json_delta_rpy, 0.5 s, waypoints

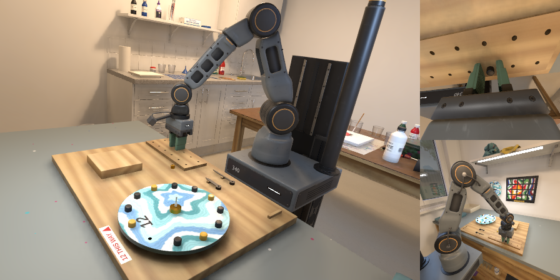R 333 -210 44, 0 0 -100, 0 -100 0, 26. Base. Camera 858 517 393, -64 -69 -33, -75 65 12

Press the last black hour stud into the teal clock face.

{"arm": {"position": {"x": -0.1, "y": 0.0, "z": 0.1}, "grip": 0.00}}
